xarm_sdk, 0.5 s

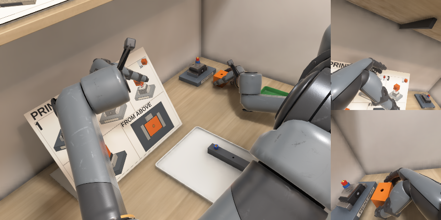R 548 -389 27, 82 -2 -58, -2 -100 0, 71, tips 17 3 124, 28 92 125, 6 89 125, -13 40 66. L 558 106 308, 16 -81 -56, -99 -16 -5, 96, tips 17 13 122, 29 -106 123, 6 -107 125, -18 -107 121. Base. Camera 56 504 684, 53 -57 -63, -77 -63 -7
right.set_servo_cartesian([548.4, -388.5, 27.0, -179.8, -54.8, -1.4])
right.set_gripper_position(625)
right.move_thumb(16.9, 3.4, 123.9)
right.move_index(27.7, 92.0, 125.2)
right.move_middle(5.6, 88.9, 124.8)
right.move_ring(-13.1, 39.9, 66.5)
left.set_servo_cartesian([557.7, 106.0, 307.9, -175.1, -55.9, -84.8])
left.set_gripper_position(850)
left.move_thumb(16.8, 12.7, 122.0)
left.move_index(29.1, -106.0, 123.5)
left.move_middle(5.6, -106.9, 124.6)
left.move_ring(-18.0, -107.0, 121.0)
base.move(0.0, 0.0, 0.0)

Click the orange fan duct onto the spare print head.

right.set_servo_cartesian([548.3, -387.5, 27.1, -179.8, -54.8, -1.4])
right.set_gripper_position(520)
right.move_thumb(16.9, 7.9, 123.9)
right.move_index(27.5, 86.8, 125.1)
right.move_middle(5.6, 79.3, 124.8)
right.move_ring(-13.2, 39.9, 66.6)
left.set_servo_cartesian([557.5, 106.0, 308.0, -175.1, -55.9, -84.8])
